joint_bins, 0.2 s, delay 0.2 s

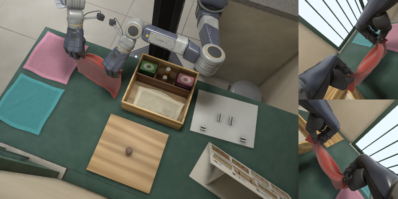R joints 66 73 -53 118 69 -96 25, 444 -257 200, 4 0 -100, 98 21 4, 2, tips 17 30 123, 21 47 125, 3 47 125, -13 47 122, -28 49 109. L joints 7 103 -83 93 68 -78 62, 464 -103 198, 4 0 -100, -89 46 -4, 0, tips 16 -33 124, 21 -48 125, 3 -45 124, -12 -47 122, -28 -49 109. Torso joints 500. Base. Camera 891 154 1130, -36 -6 -93, -33 94 7

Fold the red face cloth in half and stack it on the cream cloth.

122 144 142 119 141 122 129 0 128 128 128 128 128 128 128 128 128 128 128 128 128 128 128 127 139 139 122 136 118 125 0 128 128 128 128 128 128 128 128 128 128 128 128 128 128 128 129 128 128 128
